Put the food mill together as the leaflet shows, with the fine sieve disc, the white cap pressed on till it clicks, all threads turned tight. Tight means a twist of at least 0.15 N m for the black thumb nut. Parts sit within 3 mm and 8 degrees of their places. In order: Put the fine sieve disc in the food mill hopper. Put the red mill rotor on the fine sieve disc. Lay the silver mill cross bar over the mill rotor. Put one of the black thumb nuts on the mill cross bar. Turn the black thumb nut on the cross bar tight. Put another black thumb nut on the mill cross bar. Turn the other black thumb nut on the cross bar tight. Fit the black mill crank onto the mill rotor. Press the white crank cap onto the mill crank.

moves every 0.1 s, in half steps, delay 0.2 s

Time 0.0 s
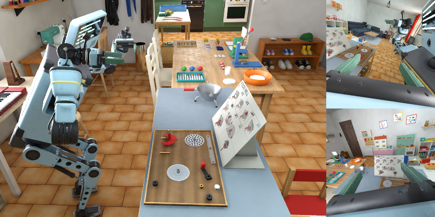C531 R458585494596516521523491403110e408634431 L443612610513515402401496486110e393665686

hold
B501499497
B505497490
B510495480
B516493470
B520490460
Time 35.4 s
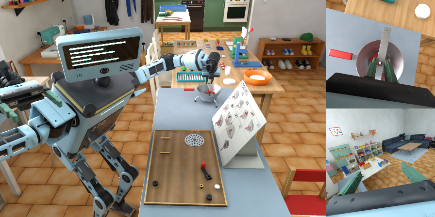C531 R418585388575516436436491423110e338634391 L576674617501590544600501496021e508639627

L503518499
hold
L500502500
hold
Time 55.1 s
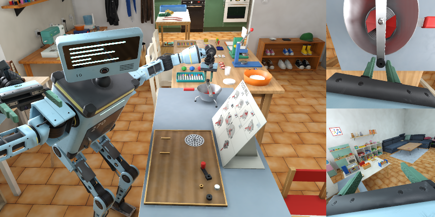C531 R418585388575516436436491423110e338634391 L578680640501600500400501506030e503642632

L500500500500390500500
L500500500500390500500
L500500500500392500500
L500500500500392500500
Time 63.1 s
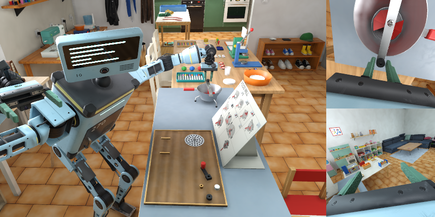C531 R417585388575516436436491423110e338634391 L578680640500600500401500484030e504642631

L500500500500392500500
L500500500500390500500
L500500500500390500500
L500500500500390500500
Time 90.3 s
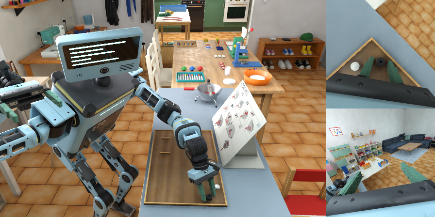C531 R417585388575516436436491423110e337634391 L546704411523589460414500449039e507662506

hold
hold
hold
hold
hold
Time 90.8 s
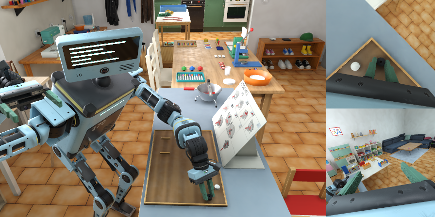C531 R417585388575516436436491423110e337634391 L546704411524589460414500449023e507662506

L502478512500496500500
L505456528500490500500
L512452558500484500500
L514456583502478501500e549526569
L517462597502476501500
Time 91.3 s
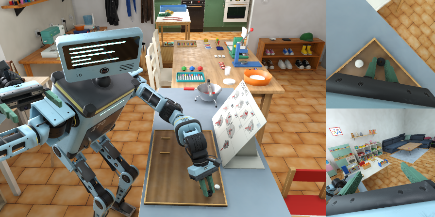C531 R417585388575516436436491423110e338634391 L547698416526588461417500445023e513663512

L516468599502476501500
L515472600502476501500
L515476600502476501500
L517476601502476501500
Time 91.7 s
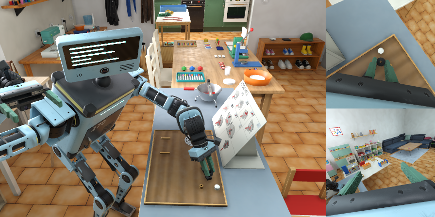C531 R418585388575516436436491423110e338634391 L550690437533588466428500431023e523668529

L516476603499474502500e532494577
L515478602500474500500e533476584
L516478603502476501500e529472584
L516480603501476503500e522470584
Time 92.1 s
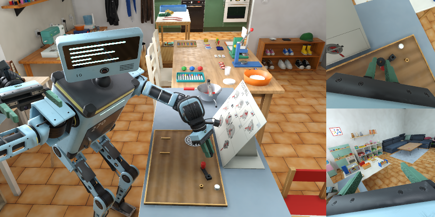C531 R418585388575516436436491423110e337634391 L554684459539588473442500418023e530667547

L515482602501476503500e517468586
L515482602502476501500e514460589
L516484603502476501500e506464586
L516482603502476501500e499464587
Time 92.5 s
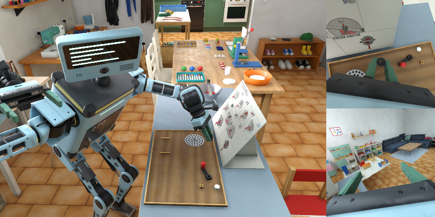C531 R418585388575516436436491423110e337634391 L557680482543588480458500409023e534660566

L516482603500476500500e493468586
L515484602499476502500
L514484604501474503500
L515486602502476501500
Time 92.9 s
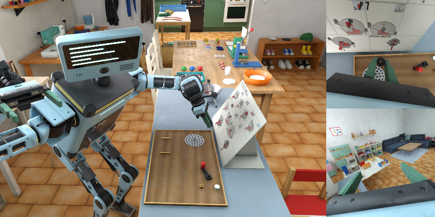C531 R418585388575516436436491423110e338634391 L560676505546588488475500403023e532654586

L515488602500476500500
L515488602500476500500
L514488604502476501500
L514488604502476501500
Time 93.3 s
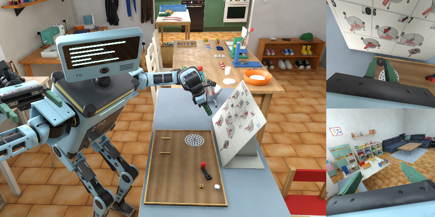C531 R418585388575516436436491423110e337634391 L563673528546589497494499400023e526652603

L514490604500476500500
L514492604500476500500
L515492602500476500500
L515494602502474501500
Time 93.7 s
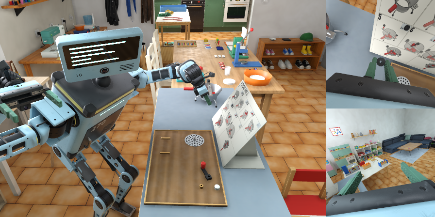C531 R418585388575516436436491423110e337634391 L566670551546589505513500401023e517647619

L514496604502474501500
L512504603501476498500
L512508599501478498500
L510516578500480500500
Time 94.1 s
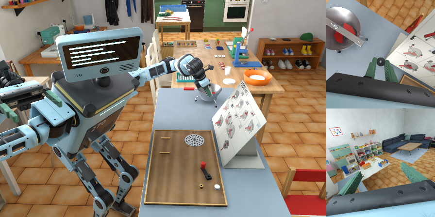C531 R418585388575516436436491423110e337634391 L569670574544589515532500405023e505642630

L508522552500486500500
L504516526500492500500
hold
hold
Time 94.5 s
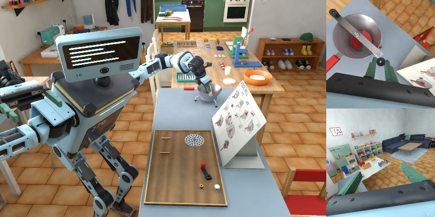C531 R418585388575516436436491423110e337634391 L571673589542588520544500410023e498639635

hold
hold
L511502505
L522502510
L521504511
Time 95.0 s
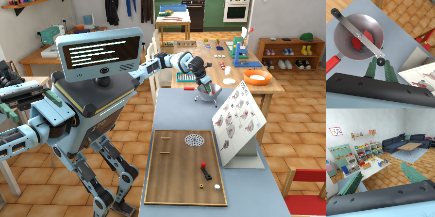C531 R417585388575516436436491423110e337634391 L571673590542588520544500410023e498639635

L514506508501500498500
L507506503
L504506502
L502510501
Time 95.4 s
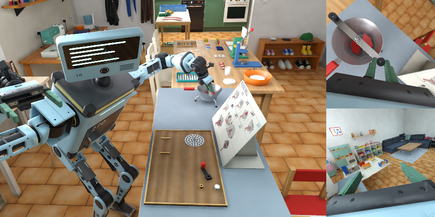C531 R418585388575516436436491423110e337634391 L575675592542588521544500410023e499639635

L502510501
L500506500
hold
hold
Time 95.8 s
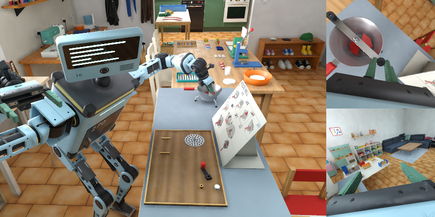C531 R418585388575516436436491423110e337634391 L576676592542588521544500410023e499639635

hold
L500506500
L500512500
L500510500
L500504500500500500510
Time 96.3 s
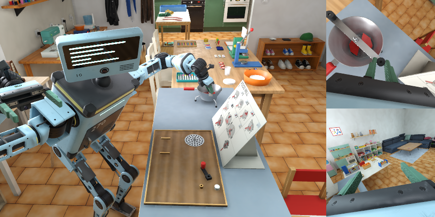C531 R417585388575516436436491423110e337634391 L575677592542588521544500410023e499639635

L500500500500500500509
hold
hold
L500500500499500502500
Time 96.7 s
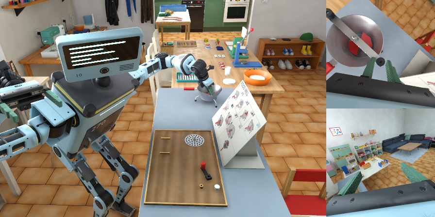C531 R417585388575516436436491423110e337634391 L575678592543588521544500410032e499639635

L500500500497500507500
L500502500494500515500
L502504501490500522500
L500502500487500525500
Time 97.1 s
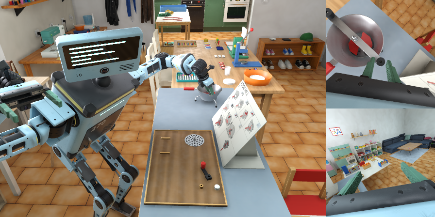C531 R417585388575516436436491423110e337634391 L575678592540589520544500410032e499640635

L500502500486500527500
L501502498485500529500
L501502498485500529500
L500502500488500528500
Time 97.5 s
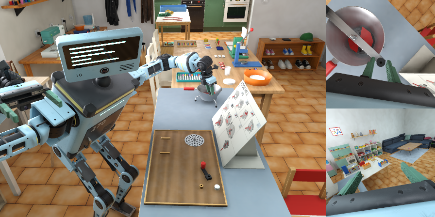C531 R417585388575516436436491423110e337634391 L575679592520597510544500410032e505643631

L498500499490500522500
L498500499494500515500
L500500500497500507500
hold
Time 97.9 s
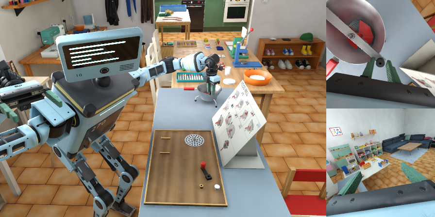C531 R418585388575516436436491423110e337634391 L575679592503600501544500410032e509645627

hold
L499502502
L499502502500500500487
L499502502
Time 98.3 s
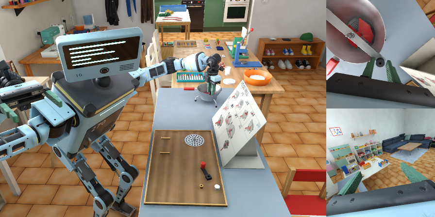C531 R417585388575516436436491423110e337634391 L575679592500600500544500410032e510645626

hold
hold
L500500500500508500500
L500500500500544500493
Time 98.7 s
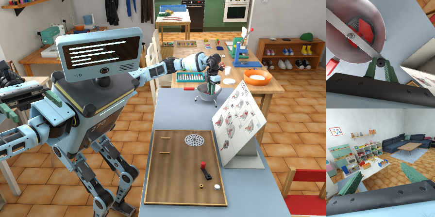C531 R417585388575516436436491423110e337634391 L575679592500600500544500410023e510645626

L500500500500582500504
L500500500500600500500
L500500500500604500500
L500500500500604500500
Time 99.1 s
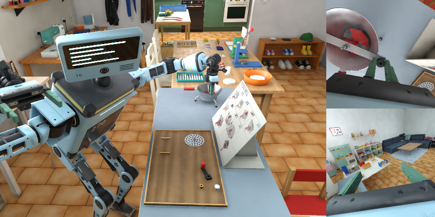C531 R418585388575516436436491423110e337634391 L575679592500600500493500400023e510645626

L500500500500604500500
L500500500500604500500e498492506
L500500500500602500500
L500500500500602500500
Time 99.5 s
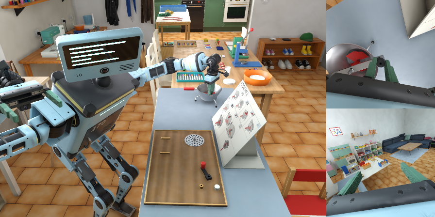C531 R418585388575516436436491423110e337634391 L575679592500600500430500428023e510646626

L500500500500602500500
L500500500500604500500
L500500500500604500500
L498500499500604500500
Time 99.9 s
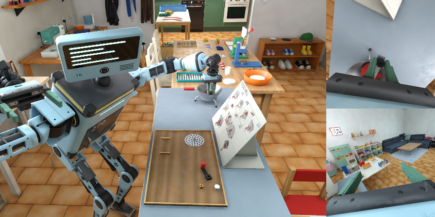C531 R418585388575516436436491423110e338634391 L575679592501600500400501509023e509645626

L498500499500604500500
L500500500500604500500
L500500500500604500500
L500500500500602500500
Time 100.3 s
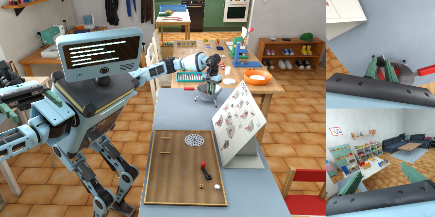C531 R418585388575516436436491423110e338634391 L575679592501600500429501571023e509645627

L499500502500602500500
L499500502502604501500
L499500502502596501500
L499500502500560500500
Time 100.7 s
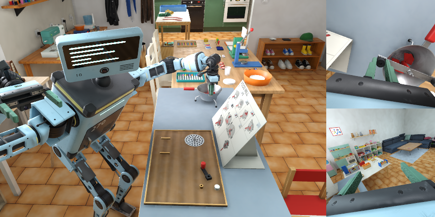C531 R417585388575516436436491423110e338634391 L575679592501600500511500599023e509645627

L499500502500520500510
L499502502502502501507
L500502500
hold
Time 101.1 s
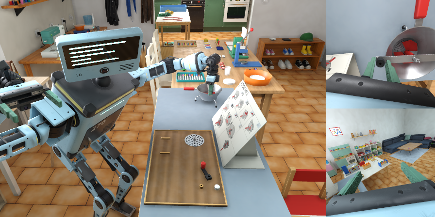C531 R417585388575516436436491423110e338634391 L575680592501600500536500593032e509645627

L501498498500492500500
L500498500500454500500
L500500500500412500500
L500502500500394500500
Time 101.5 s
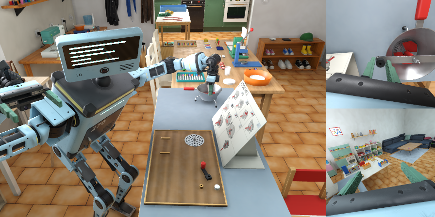C531 R417585388575516436436491423110e338634391 L575679592501600500530500596030e509645626

L500500500500392500500
L500500500500390500500e498494504
L500500500500390500500
L500498500501392498500
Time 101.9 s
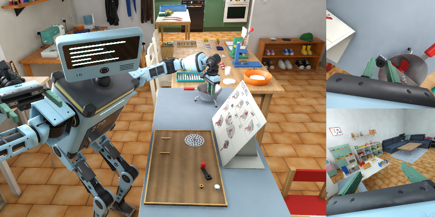C531 R417585388575516436436491423110e338634391 L575680592500600500443500582030e509645626

L500500500500392500500
L499500502500392500500
L500500500500390500500
L500500500501392498500
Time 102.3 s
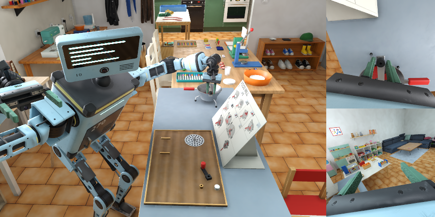C531 R418585388575516436436491423110e338634390 L575680592500600500401500513030e509645626

L500502500500392500500
L500500500500390500500
L500500500500390500500
L500500500501392498500
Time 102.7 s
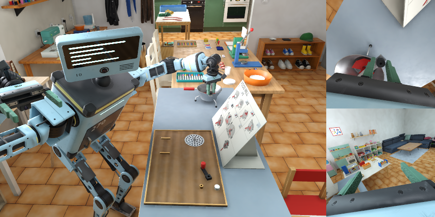C531 R417585388575516436436491423110e338634390 L575680592500600500424500435030e510645626

L500500500501390498500
L500500500500390500500
L500500500500392500500e499494502
Re497500503 L500500500500392500500
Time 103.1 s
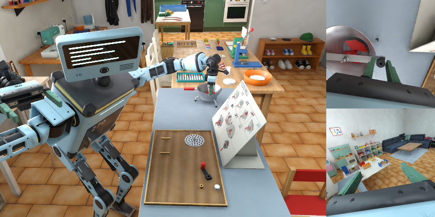C531 R417585388575516436436491423110e338634390 L575680592500600500487500401030e509645626

L500500500500390500500
L500500500500392500500
L500498500500390500500e500492504
L500500500500390500500
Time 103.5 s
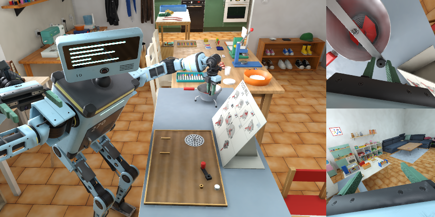C531 R418585388575516436436491423110e337634391 L575680592500600500565500424030e509646626

L500500500500392500500
L500502500500392500500
L500500500500390500500
L500500500500390500500
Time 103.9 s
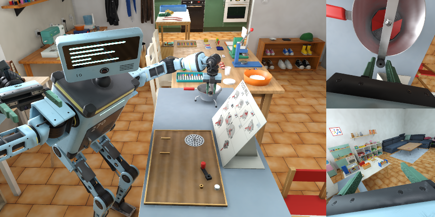C531 R418585388575516436436491423110e337634391 L575680592500600500600500507030e509645627

L500500500500398500500
L500500500500438500500
L500500500500480500500
hold
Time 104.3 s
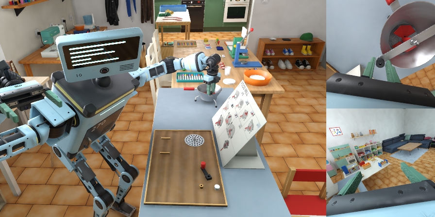C531 R417585388575516436436491423110e337634391 L575680592501600500574500567030e509645627

hold
L501500498
L502500496500500500489
hold
hold
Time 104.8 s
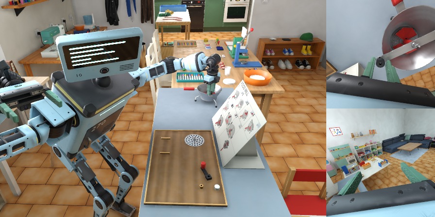C531 R417585388575516436436491423110e337634391 L575680592501600500571500570024e509645626

hold
L500500500500508500500
L500500500500546500495
L500500500500588500500
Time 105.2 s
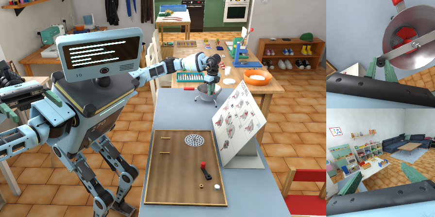C531 R417585388575516436436491423110e337634391 L575680592501600500573500568022e509645626

L500500500500606500500
L500500500500608500500
L500500500500610500500
L502500501500610500500
